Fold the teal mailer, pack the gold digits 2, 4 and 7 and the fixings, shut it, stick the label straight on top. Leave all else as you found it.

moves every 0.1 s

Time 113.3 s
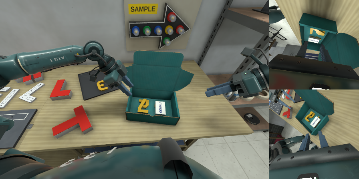C545 R567574324434571525561531573030e624564244 L493586340557582493513500599043e396545313 E515546

R492490509511487505500 L459486517499500494500e472495475
R492489509511487505500 L463485526499500493500e482498482
R492489509511487506500 L467486531499500493500e491499490
R492489509512487506500 L472488535499500494500e498499498
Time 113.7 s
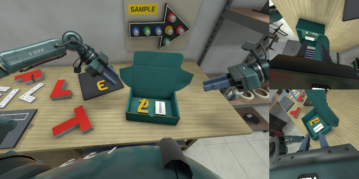C545 R563569328424561522543522588030e621567249 L478580351565576492512500599043e387543304 E515546

R491489510512487505500 L484494539499500495500
R491488512511487505500 L497499544499500495500
R492488515511487505500 L506503547500500495500
R492490516511487505500 L512506544500500496500
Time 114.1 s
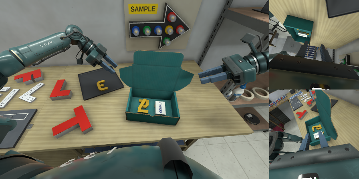C545 R560564333417553517526510596030e616569257 L476579368570571491513500599043e394545311 E515546

R494493518509489505500 L525507526
R496497521507492504500 L535506507
R497499529504495502500 L526504499
R495502537
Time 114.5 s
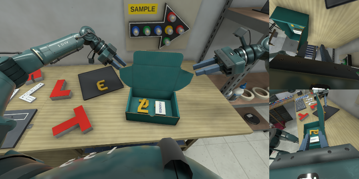C544 R558563345412546510512500599030e609567268 L487582374571570491513500599043e404547318 E515546

R485509534
R477514524 L499500500500500499500
R483510512
R494504504
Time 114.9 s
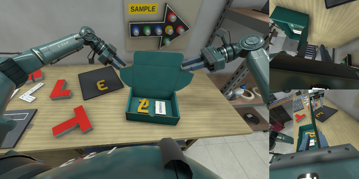C545 R551567353412547510512500599030e601566277 L487582374571569491513500599043e404548318 E515546

hold
hold
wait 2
R501499500
hold
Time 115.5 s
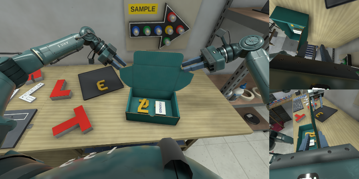C545 R551567353412547511512500599030e601566277 L487582374571569491513500599043e404548318 E515546

hold
hold
R481510502500500500488 L500500497
R465518504500500500470e489511502 L500500495
R472514503 L500500496
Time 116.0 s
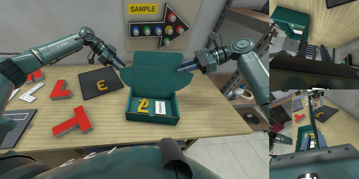C545 R544571354412547511512500599020e599568277 L487582373571569491513500599043e403548317 E515546

R491505501 L500500498
hold
hold
hold
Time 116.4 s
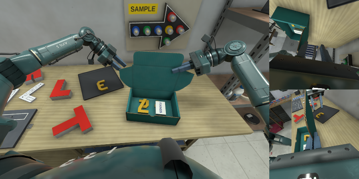C545 R541572355412547511512500599002e598569278 L487582373571569491513500599043e403548317 E515546

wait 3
R501503500
R501506500 L500500498
L502500487500500498500
L504501477500500497500
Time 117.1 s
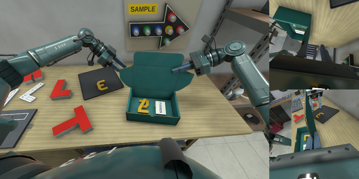C544 R542572355412546511512500599002e598569278 L488582370572569491513500599043e401548316 E515546

L509501473499500496500
L515500475499500495500
L522500481499500494500e497502497
L526500487499500493500
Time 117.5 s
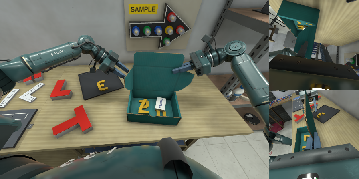C544 R542572355412546510511500599002e598569278 L494582360577563490512500599043e397549312 E515546

L527500493499500493500
L525501496499500493494
R499506501500501499500 L524500498499500492500
L522500500499500492476
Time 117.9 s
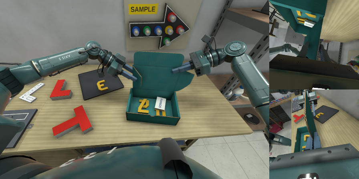C544 R542572355412547511513500599002e598569278 L503582357584554489513500599032e400553314 E515546

R500506500 L517500502499500493500
L510500504499500494472
L505500506500499496500
L503500505500500498500
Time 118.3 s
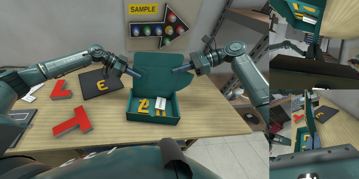C544 R542572355412547511513500599002e598569278 L507582359587547489513500599008e402556315 E515546

hold
L502501503
L502503502
L502506502
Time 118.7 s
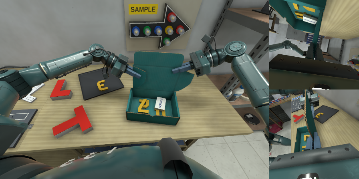C544 R542572355412547512513500599002e598569278 L507582359587547488514500599007e403556315 E515546

L502506502
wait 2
R502502500499499500518
R506498500499499500540
R522488498
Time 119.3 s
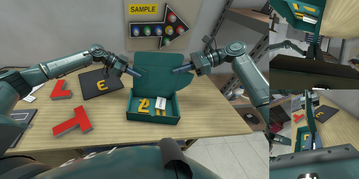C544 R543572355412547511513500599012e598569277 L507582359588546488514500599007e403557315 E515546

R536479498500500499500
R539483510500500496500
R533493524499500492500
R524508528498500488500
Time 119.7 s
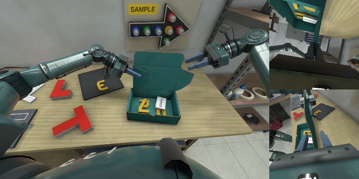C544 R558565359415552511513500599042e600559281 L507582359588546488514500599007e403557315 E515546

R518521524498500486500
R513537513499500486500
R509545503499500488500
R505533499499500492500
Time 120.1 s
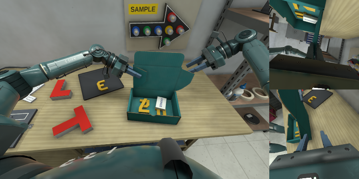C544 R564579364427567509513500599042e596555286 L507582359588546488514500599007e403557315 E515546

R502512500
hold
hold
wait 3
R500500502
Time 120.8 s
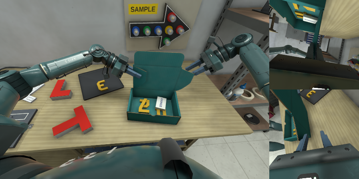C544 R565582364429569509513500599042e596555286 L507582359588546488514500599007e403557315 E515546

hold
R499501501
hold
R500501500
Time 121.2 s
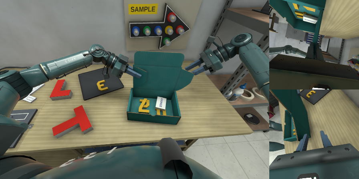C544 R564582365429569509513500599042e595555286 L507582359588546488514500599007e403557315 E515546

R501501500
R503501499500499500500
R500500492500499501500
R495500481500500503500e519516482
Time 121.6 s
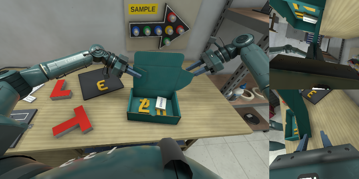C544 R564582362428569509512500599042e597556285 L507582359588546488514500599007e403557315 E515546

R488501475500500504500
R483501476500499505500
R477500482501499506500
R473500490501500507500
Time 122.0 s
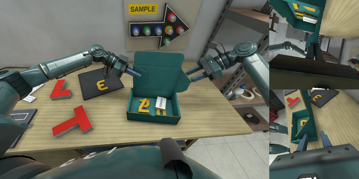C544 R557582353423563509512500599042e603565276 L507582359588546488514500599007e403557315 E515546

R472500497500500507500
R474500501500500507500
R476501503501500507494
R477501504501500508500
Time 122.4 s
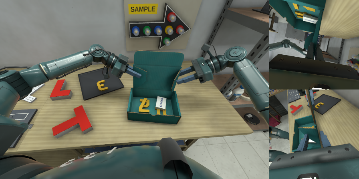C544 R547582353417555510511500599036e600570275 L507582360588546488513500599007e403557315 E515546

R481500504501500508479
R488501505501500507500
R495501506501500505472
R497501506
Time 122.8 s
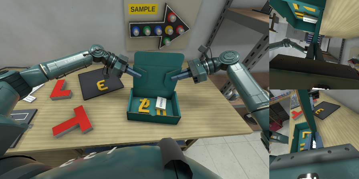C544 R543582355413547510512500599011e597573276 L507582359588546488514499599007e403557315 E515546

R498501504
R499501503
R499502503
R499505502
R499507502
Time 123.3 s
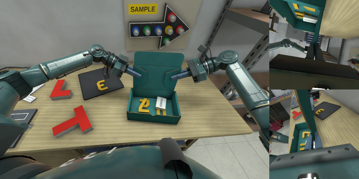C544 R543582355412547509510499599006e596572277 L507582360588546488514500599007e403557315 E515546

hold
hold
R499507502499502500500 L498503501500498503517
L497501502500498505500
L498499503501498504500
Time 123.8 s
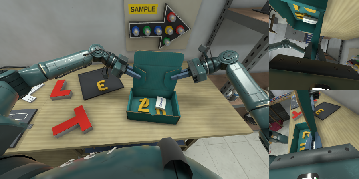C544 R543582356412546510511500599006e596572277 L507582359587549489512500599020e403556315 E515546

L496497502501499502530
L481490503500500505500
L465479504500500509500
L463470502501500511500
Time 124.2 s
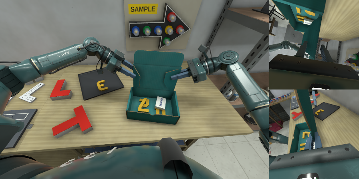C544 R543582356412546510511500599006e596572277 L499577361583555490512500599050e399551314 E515546

L469466500502500513500
L479464498502500514500
L489466497502499515500e501471504
L504475497506497514500e509475509
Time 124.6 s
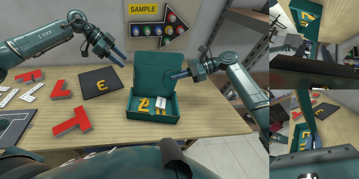C544 R543582356412546510511499599006e596572277 L489562360570571493511499599050e396539314 E515546

L516483498509495514500
L522490499510493513500
L524492500511493513500
L527493500511494513500
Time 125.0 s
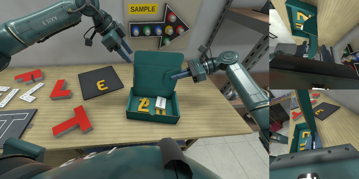C544 R543582356412546510511499599006e596572277 L497556358554584510503486599050e404531319 E515546

L530493499510494512500
L536496497506496507500
L543499496
L547501496
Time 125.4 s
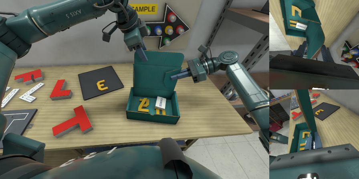C544 R543582356412546510511499599006e596572277 L511554357543588521500476597050e419525326 E515546

L549500495e543492511
L551500494e544491508
L548500495
L529501497
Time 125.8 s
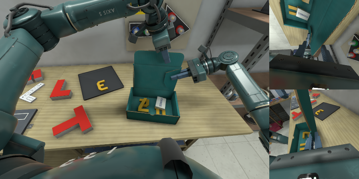C544 R543582356412546510511499599006e596572277 L535554354543588521500477597050e438522329 E515546

L509500500
hold
hold
L500501500
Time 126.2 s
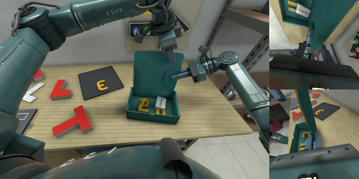C544 R543582356412546510511499599006e596572277 L537554354543588521500477597050e440522329 E515546

hold
R499507499501500499500 L499502495
R498507496505500498500 L497503484500501500500
R498507495506501498500 L496504476500502500500
